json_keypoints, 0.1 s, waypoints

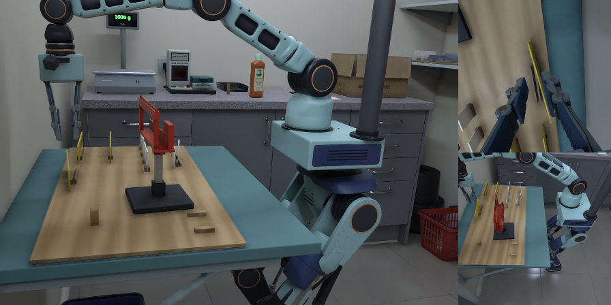R 684 32 148, -2 1 -100, 100 10 -2, 24. Base. Camera 583 1109 380, -27 -93 -26, -96 27 5
{"arm": {"points": [686.5, 30.8, 268.3, 661.6, 30.1, 148.9, 705.6, 34.3, 147.9]}, "base": [0.0, 0.0, 0.000]}

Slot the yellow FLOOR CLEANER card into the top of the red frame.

{"arm": {"points": [693.3, 17.4, 245.9, 676.0, 20.3, 125.1, 720.1, 24.2, 127.0]}, "base": [-0.6, 0.3, -0.001]}
